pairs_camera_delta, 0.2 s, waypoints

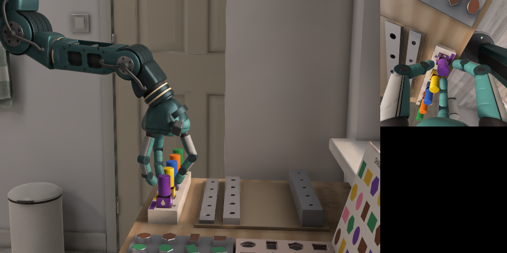R -54 102 1181, -4 98 20, -97 -8 22, 45, tips 0 -31 152, 26 15 153, -27 15 153. Base. Camera 422, 0 -98 -19

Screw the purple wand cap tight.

position x=+0 y=-9 z=-2 rotation rx=+0.0 ry=-5.9 rz=-1.2 grip=+1 thumb thumb_x=+0 thumb_y=+0 thumb_z=+0 index index_x=+0 index_y=+0 index_z=+0 middle middle_x=+0 middle_y=+0 middle_z=+0
